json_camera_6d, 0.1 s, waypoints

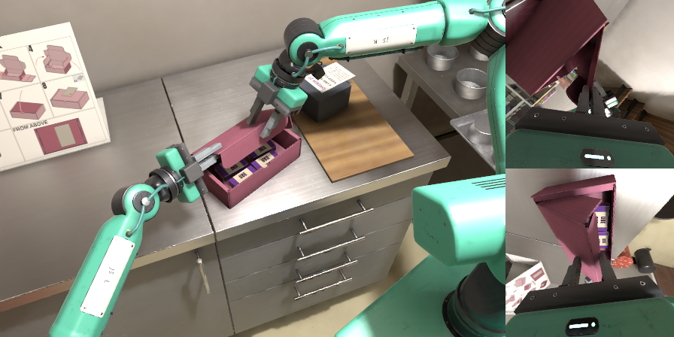R 14 -93 922, -40 70 60, 67 67 -33, 35. L -76 -37 893, 66 -49 57, -40 -87 -28, 5. Base. Camera 786, -4 -64 -76
{"right": {"position": [0.014, -0.093, 0.922], "rotation": [0.627, -0.269, 0.731, 0.669, 0.667, -0.328], "gripper": 0.035}, "left": {"position": [-0.076, -0.037, 0.893], "rotation": [-0.630, 0.043, 0.775, -0.402, -0.872, -0.278], "gripper": 0.005}, "base": [0.000, 0.000, 0.000]}

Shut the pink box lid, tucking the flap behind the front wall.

{"right": {"position": [0.022, -0.077, 0.930], "rotation": [0.590, -0.320, 0.741, 0.650, 0.733, -0.202], "gripper": 0.034}, "left": {"position": [-0.069, -0.025, 0.897], "rotation": [-0.676, -0.072, 0.734, -0.332, -0.859, -0.390], "gripper": 0.000}, "base": [0.000, 0.000, -0.001]}
